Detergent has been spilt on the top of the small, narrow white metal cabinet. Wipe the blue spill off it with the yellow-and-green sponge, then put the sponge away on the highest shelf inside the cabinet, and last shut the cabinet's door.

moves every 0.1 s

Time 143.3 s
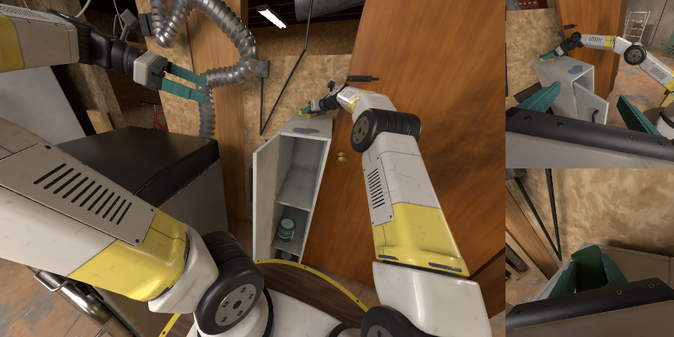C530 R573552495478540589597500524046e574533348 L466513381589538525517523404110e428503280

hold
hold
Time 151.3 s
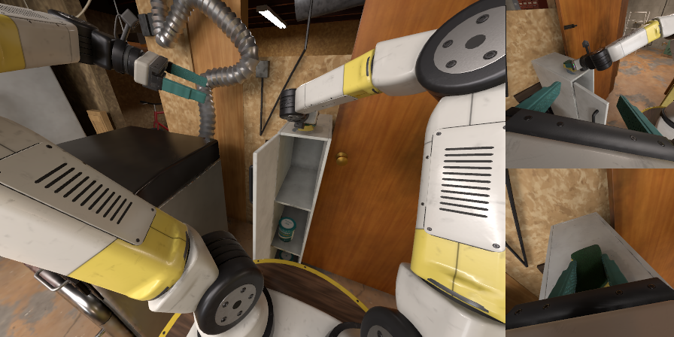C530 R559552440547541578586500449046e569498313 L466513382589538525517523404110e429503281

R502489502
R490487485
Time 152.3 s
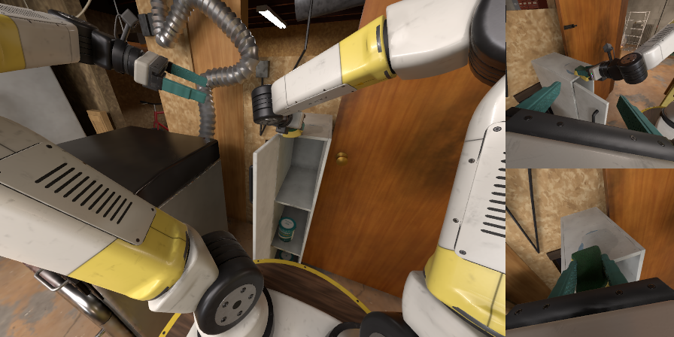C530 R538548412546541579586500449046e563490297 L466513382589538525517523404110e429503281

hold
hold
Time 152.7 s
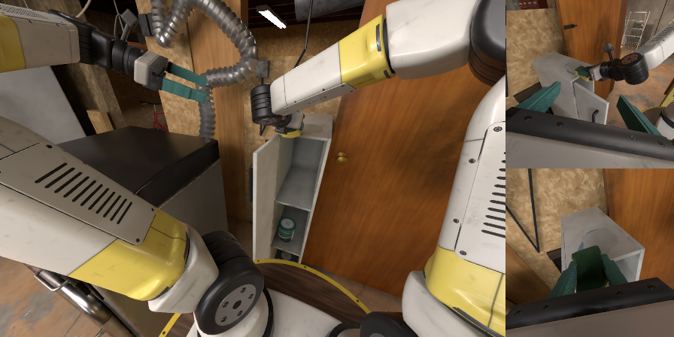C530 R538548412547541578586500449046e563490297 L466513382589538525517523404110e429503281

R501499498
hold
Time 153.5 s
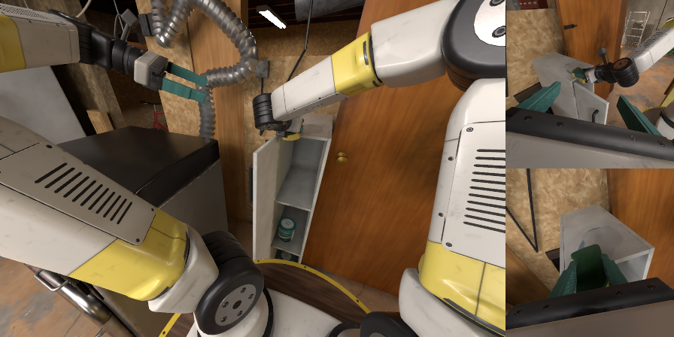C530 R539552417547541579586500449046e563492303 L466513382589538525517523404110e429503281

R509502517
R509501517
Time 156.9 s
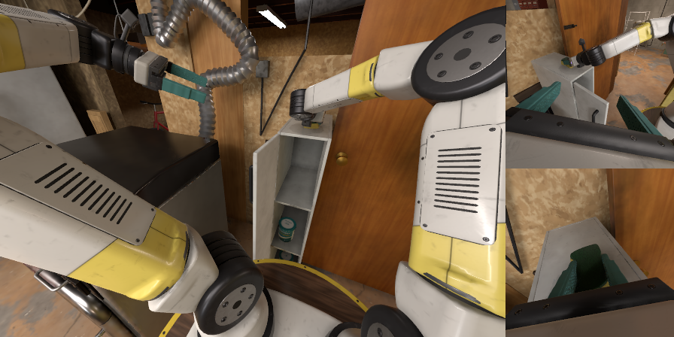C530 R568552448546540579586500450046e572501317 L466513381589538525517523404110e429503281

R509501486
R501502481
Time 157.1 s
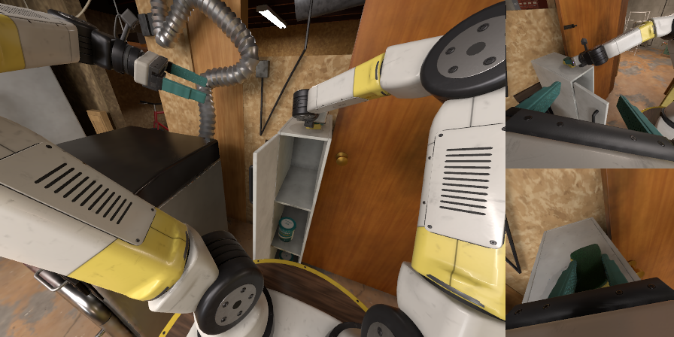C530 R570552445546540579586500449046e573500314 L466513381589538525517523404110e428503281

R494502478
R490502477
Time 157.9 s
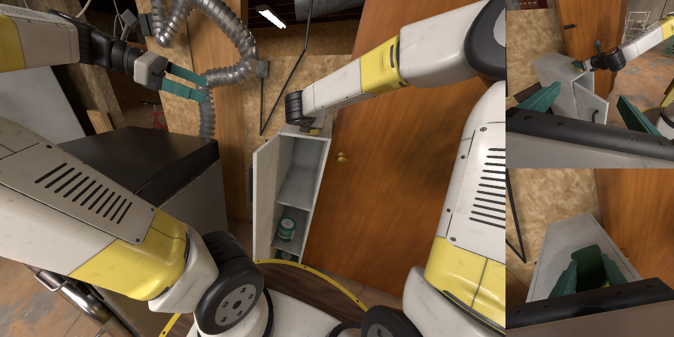C530 R561552427546540579586500449046e570493302 L466513381589538525517523404110e428503281

R484479469500499501500
R481483461500498501500
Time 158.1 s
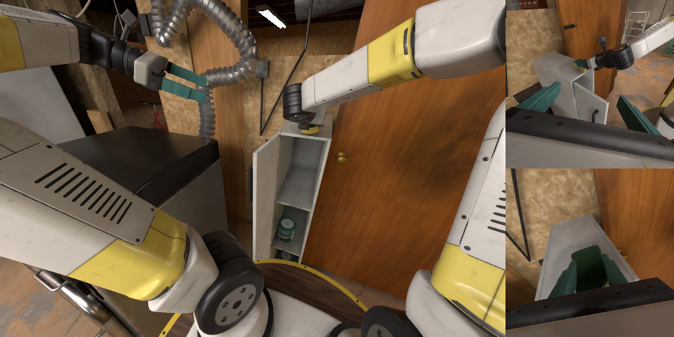C530 R556546419545540580587500451046e569490295 L466513381589538525517523404110e428503281

R479491456500497500500
R480495457500497500500
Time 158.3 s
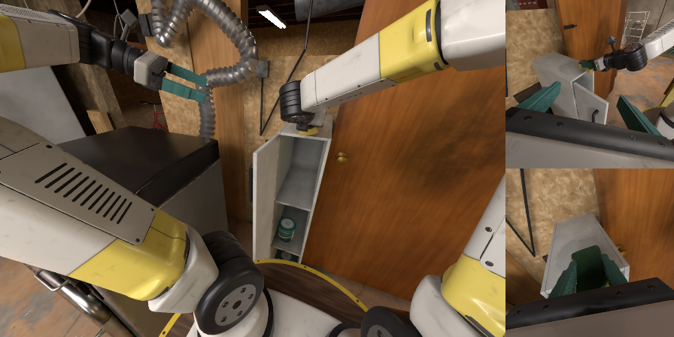C530 R552545410543540581588500453046e567488287 L466513381589538525517523404110e428503281

R483498462499497500500
R487499471499498500500
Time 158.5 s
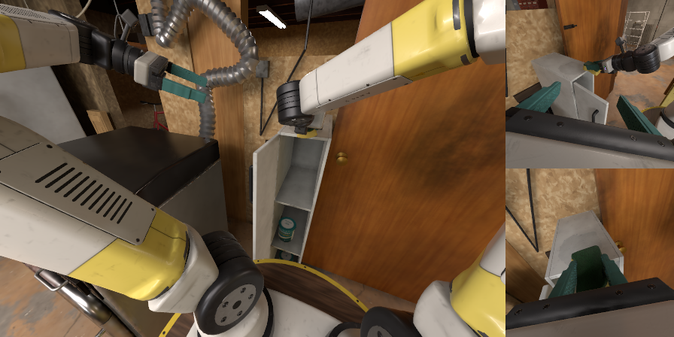C530 R549545404542540581589500454046e566486279 L466513382589538525517523404110e428503281

R492499482500499500500
R497500492
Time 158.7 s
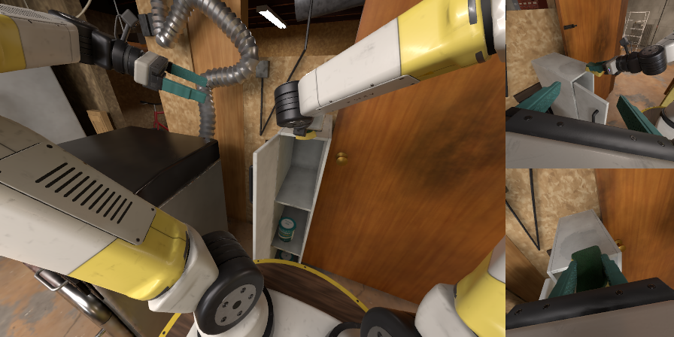C530 R547544400541540582589500455046e566486276 L466513382589538525517523404110e429503281

hold
hold
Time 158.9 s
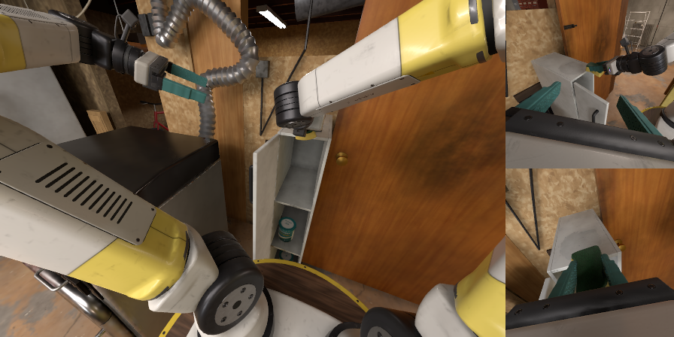C530 R547545399541541582589500455046e566486276 L466513382589538525517523404110e429503281

hold
R500513499500499500500
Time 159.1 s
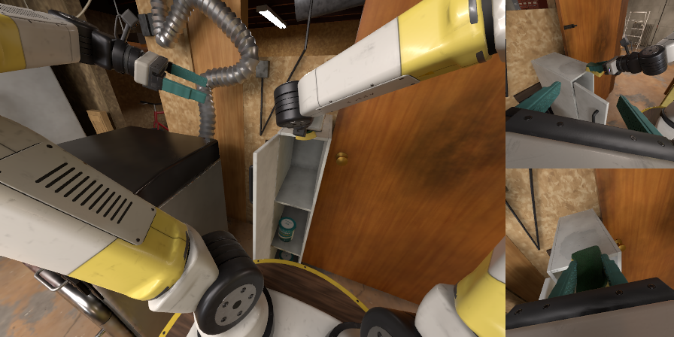C530 R547545399541541582589500455046e566486276 L466513382589538525517523404110e429503281

R500529499500498500500
R500542500500497500500
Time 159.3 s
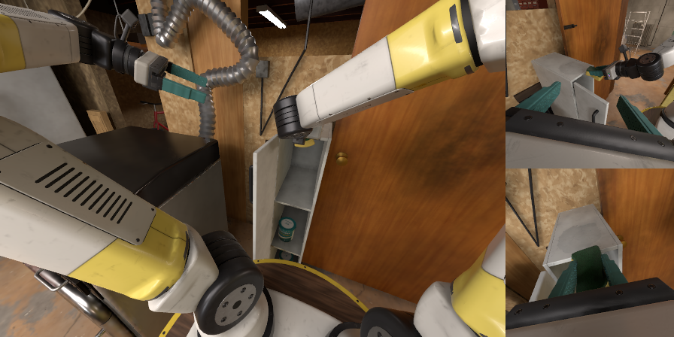C530 R546553400539541583590500457046e566486279 L466513382589538525517523404110e429503281

R499549501500496500500
R501552505500497500500
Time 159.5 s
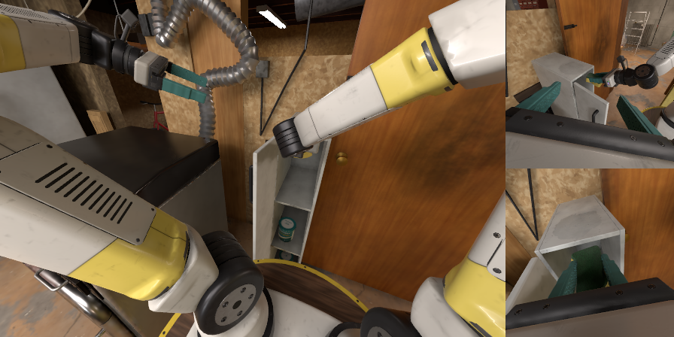C530 R546565401537541584591500460046e566487284 L466513382589538525517523404110e429503281

R503552509500498500500
R504551515500498500500e507518552
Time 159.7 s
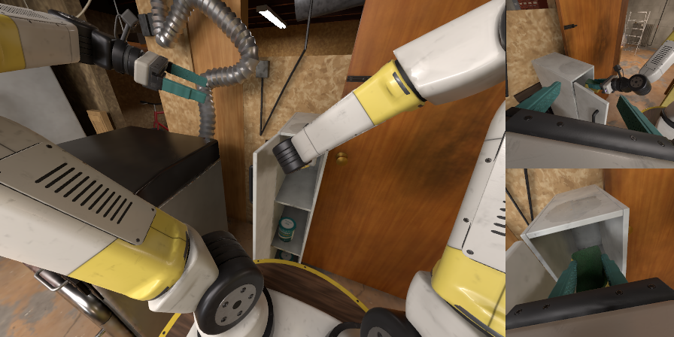C530 R547576403536541584592500461046e567490294 L466513382589538525517523404110e429503281

R506549520
R509547524
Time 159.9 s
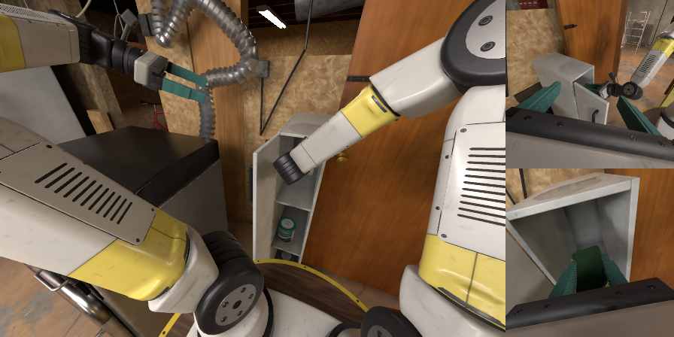C530 R548587409536541584592500461046e568495306 L466513382589538525517523404110e429503281

R510545526
R510544526
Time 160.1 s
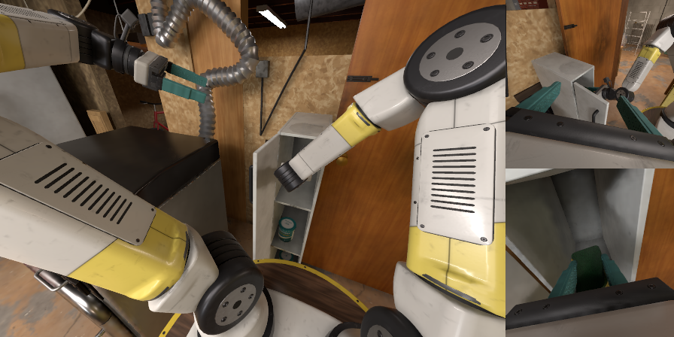C530 R550597415536541584592500461046e570501318 L466513382589538525517523404110e429503281

R510544526
R510544527
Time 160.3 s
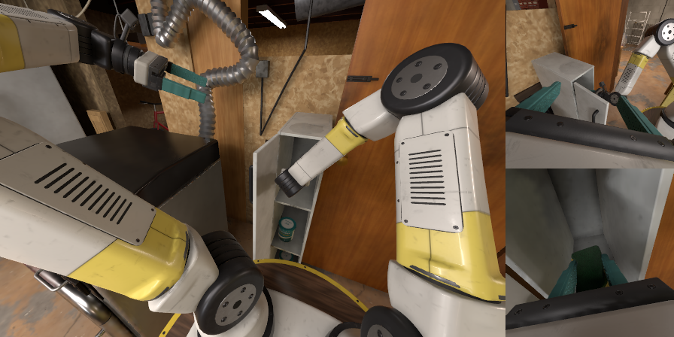C530 R552605419536541584592500461046e570508327 L466513381589538525517523404110e429503280

R511544527
R510544527
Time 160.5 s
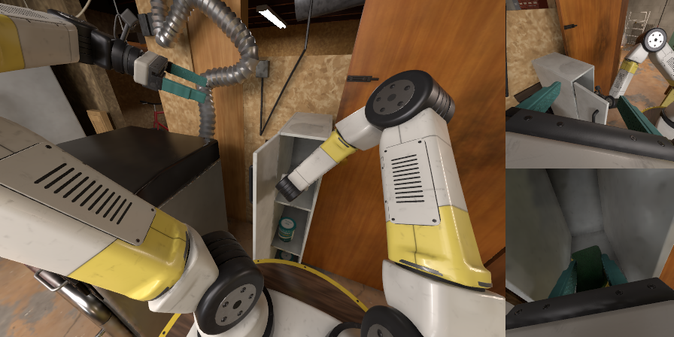C530 R554615426536541584592500461046e571517336 L466513381589538525517523404110e429503280

R510543527
R509540524
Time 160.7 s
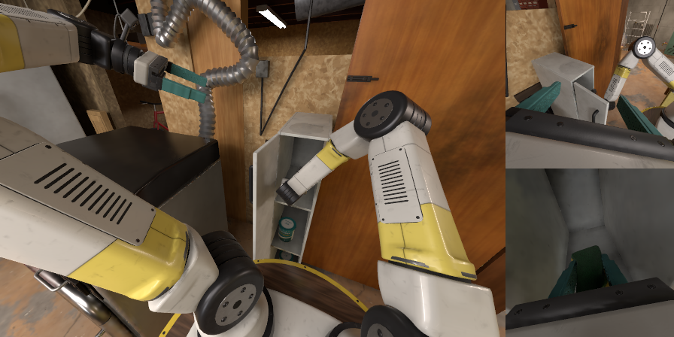C530 R556627433536541584592500461046e572526343 L466513381589538525517523404110e429503280

R508536519
R506530513
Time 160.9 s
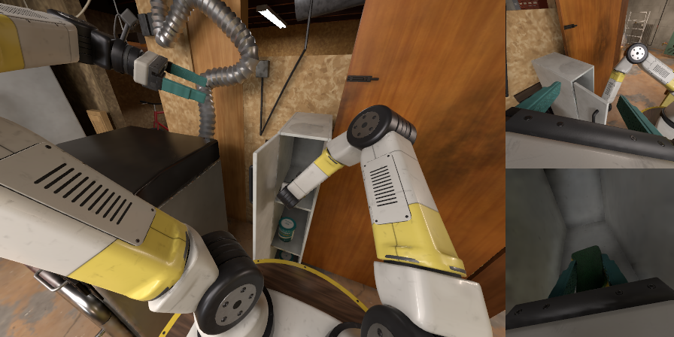C530 R558635437536541584592500461046e573533348 L466513381589538525517523404110e428503280

R505524509
R503520506
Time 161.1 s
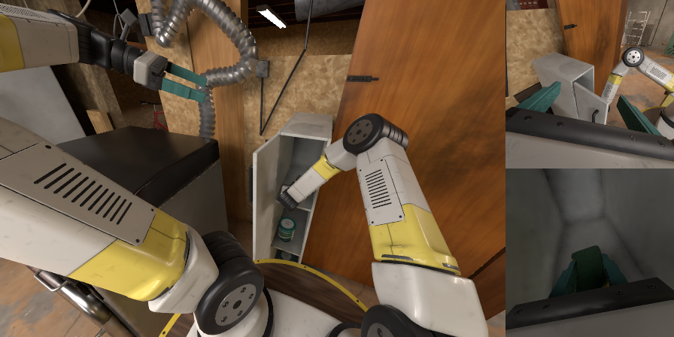C530 R558641439536541584592500461046e573538351 L466513381589538525517523404110e428503280

R502516503
R502508501
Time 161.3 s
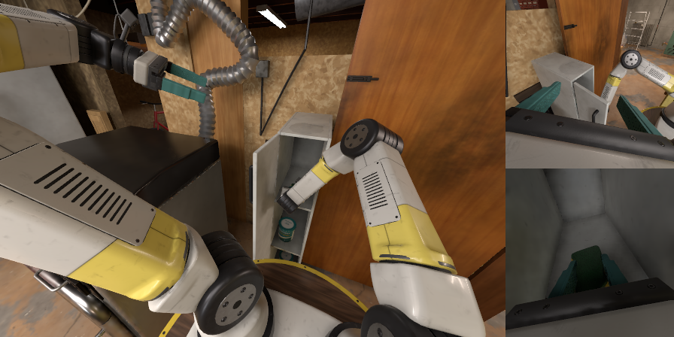C530 R559643440536540584592500461046e573542353 L466513381589538525517523404110e428503280

hold
R501501498
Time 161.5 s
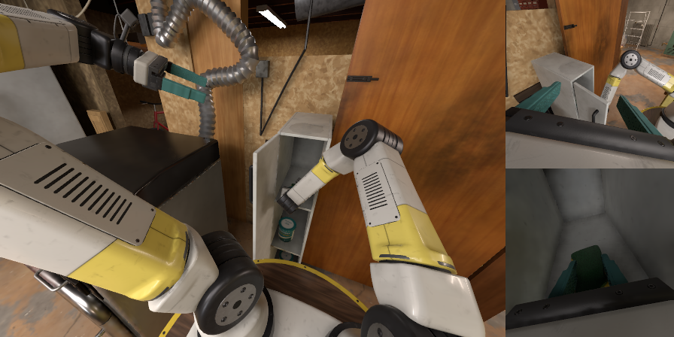C530 R559644440535540584592500461046e573542353 L466513381589538525517523404110e428503280

hold
R501499499
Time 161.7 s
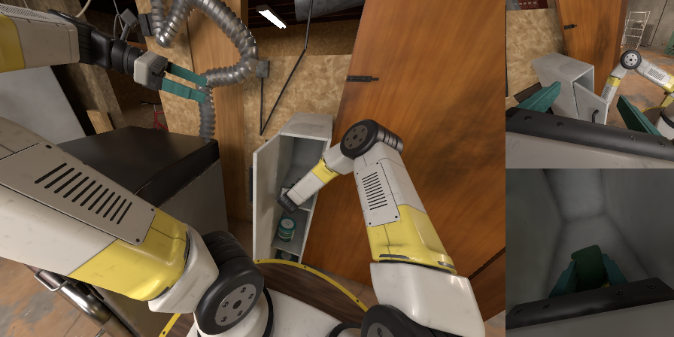C530 R559644440535540584592500461046e573542353 L466513381589538525517523404110e428503280

hold
hold
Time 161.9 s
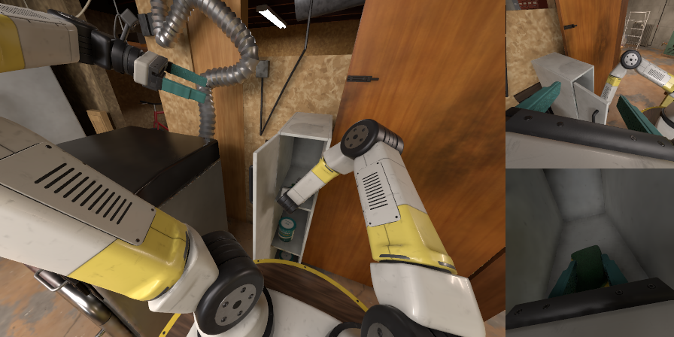C530 R559643440535541584592500461046e573542353 L466513381589538525517523404110e428503280

hold
R500500499500500500540
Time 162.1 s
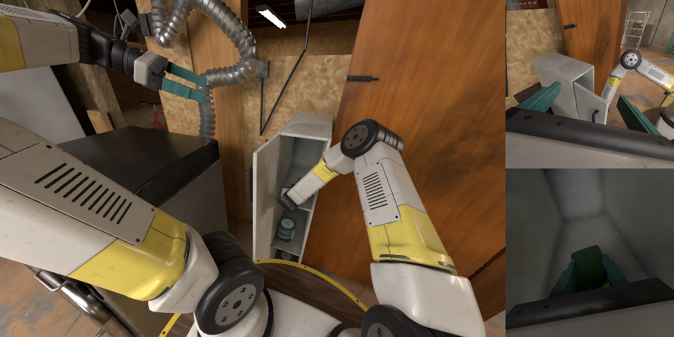C530 R559643440535541584592500461046e573542353 L466513381589538525517523404110e428503280

R500500499500500500540
R500499499500500500540
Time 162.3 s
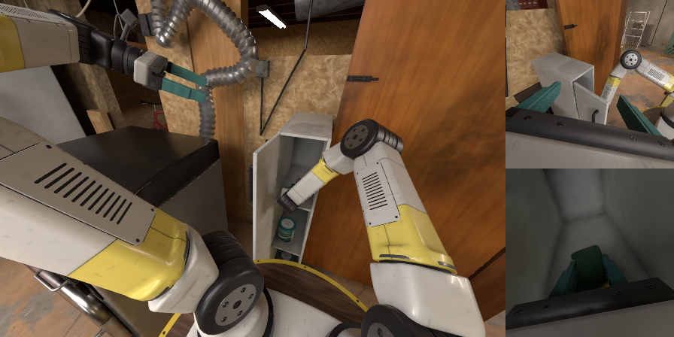C530 R559643440535541584592500461046e573542353 L466513381589538525517523404110e428503280

R501499499500500500540
R501500499500500500540
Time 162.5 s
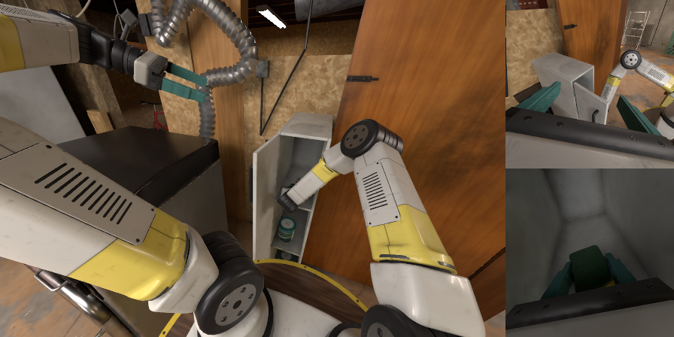C530 R559644440535541584592500461072e573542353 L466513381589538525517523404110e428503280

R501499499500500500540
R500498499501500500527
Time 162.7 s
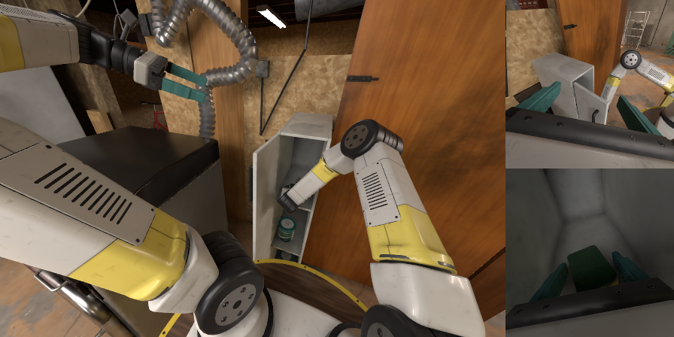C530 R559644440535541584592500461086e573542353 L466513381589538525517523404110e428503280

hold
R500499498500500500500
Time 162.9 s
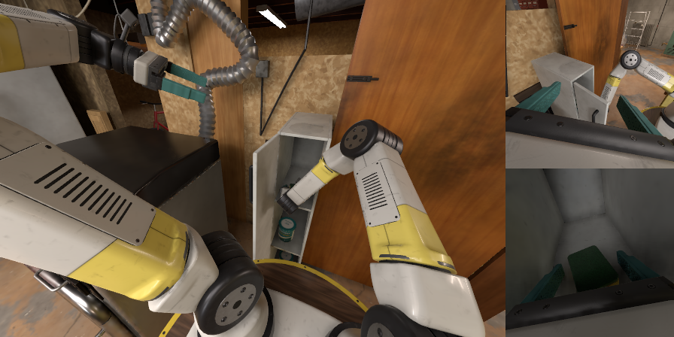C530 R559644440535540584592500461110e573543353 L466513381589538525517523404110e428503280

hold
hold
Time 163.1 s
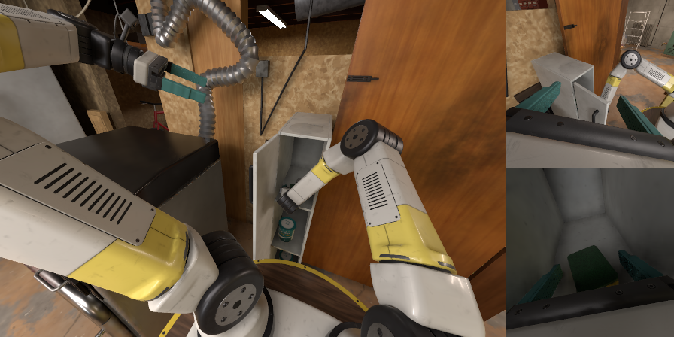C530 R559643440535540584592500461110e573542353 L466513381589538525517523404110e428503280

R498493492
R495485482
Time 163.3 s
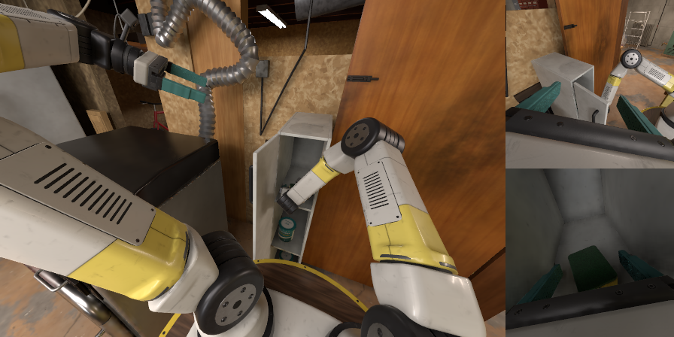C530 R558643439535540584592500461110e573541352 L466513381589538525517523404110e428503280

R491484468
R487489456 L501500498500500500486
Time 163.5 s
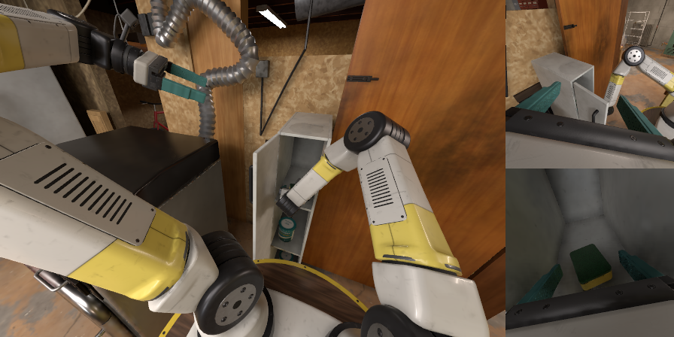C530 R555638430535540584592500462110e573537350 L466513381589538525517523404110e428503280

R485493449 L506507499499499504500
R487495447499500500500 L512517501497499508463
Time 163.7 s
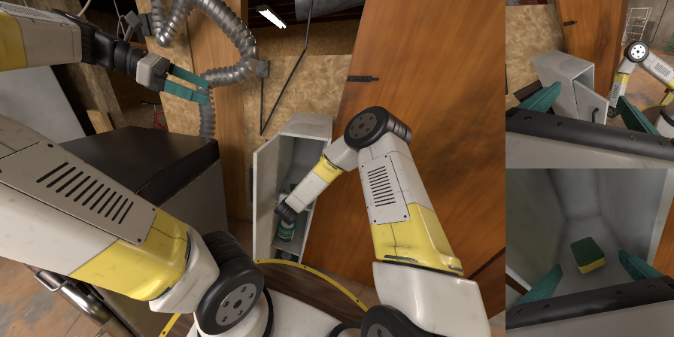C530 R553638421535541584592500462110e571534349 L467515381588541525517523404108e430503280

R496498447497500501500 L518527503495499512500
R508503449495500502500 L522534504494498516464
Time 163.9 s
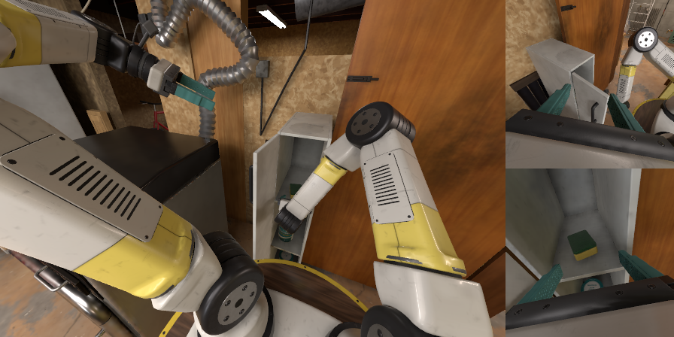C530 R552637407534544583593500462110e571531348 L472523383582552524516520403062e433500281

R524508457492500504500e519485486 L523536503494498518500
R538513467488501505500 L523537503494498518476
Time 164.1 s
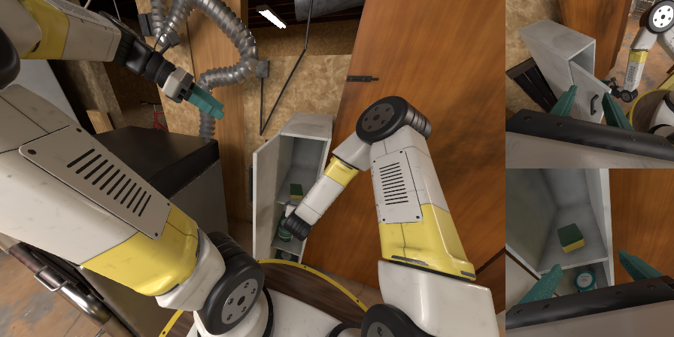C530 R558639399532550580593500462110e575528345 L476531384574563522514518403040e439497282

R547516474487501506500 L523537503494498517500
R549517478487500506500 L523537503493498517479e519490510
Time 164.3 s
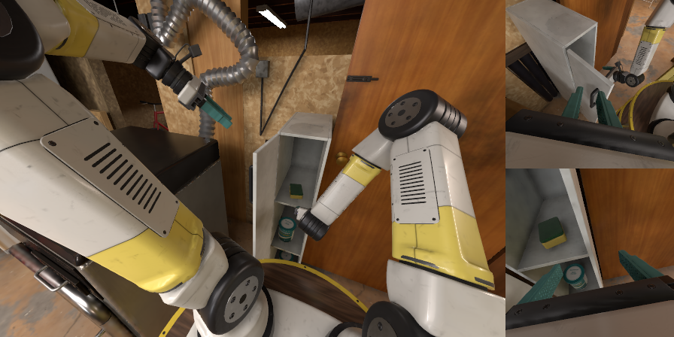C530 R569643394531559574592500462110e583525339 L481539385565573520514514402017e443494283

R549517479486500506500 L522538504493498517500e518491513
R549516480486500506500 L522540504494498517493
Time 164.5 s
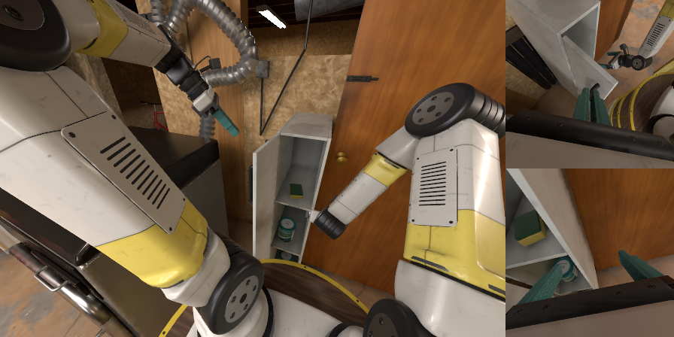C530 R577646391529566570592500462110e592521332 L485546386557580517513511402006e447492286

R547515480487500505500 L520542503496498513500
R544513481488500505500 L517542502498499508500
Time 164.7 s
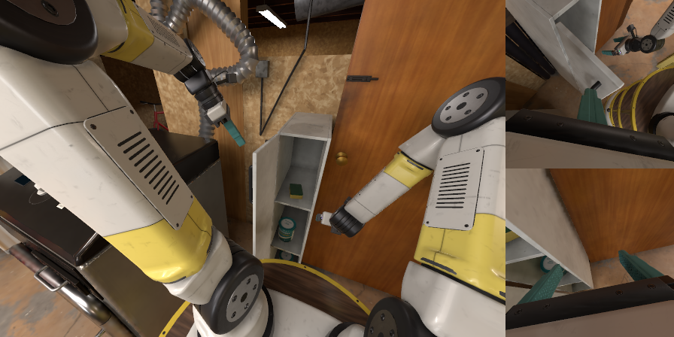C530 R589650385525575561592500462110e599519326 L490558387547587514514509401000e451491289

R533510485490500504500 L511535502499499504500
R523507489493500503500 L507524501
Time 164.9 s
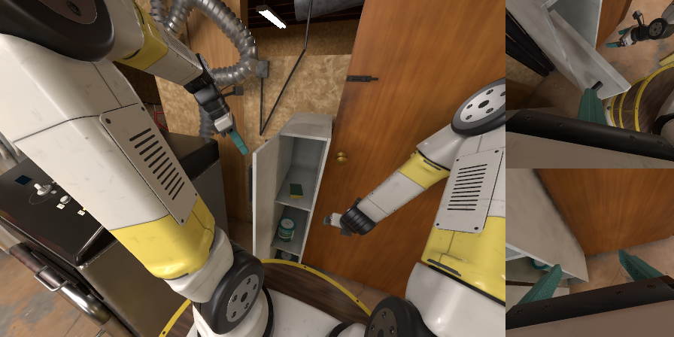C530 R596653383523580556592500462110e602517321 L493565388545588514514508401000e453490291

R512503494 L503513500
R505500498
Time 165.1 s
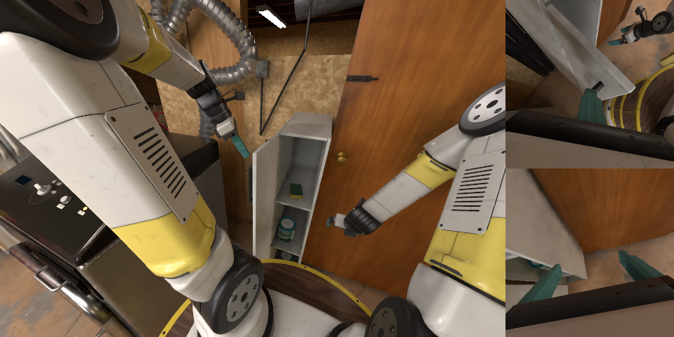C530 R598653382522581554592500462110e604517319 L493567388545588514514509401000e454489292

R501499500500500500500
hold
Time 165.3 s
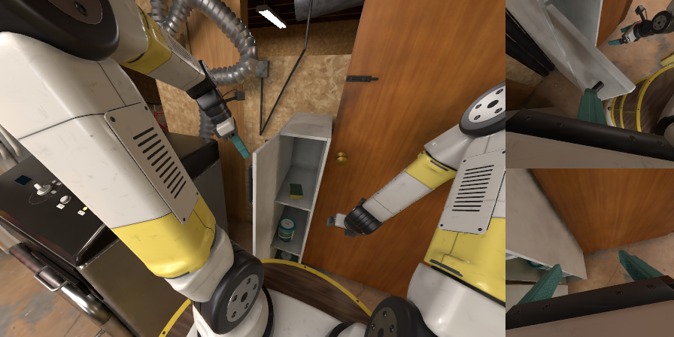C530 R598653382522581554592500462110e604517319 L493567388545588514514509401000e454490292

hold
hold
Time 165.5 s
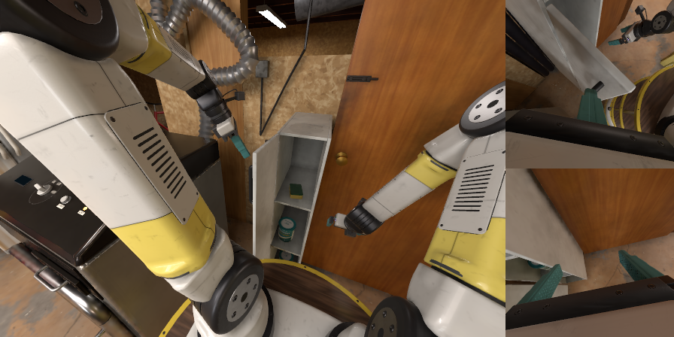C530 R598653382522581554592500462110e604517319 L493567388545588514514509401000e454490292

R499500499 L500499498
R498500500
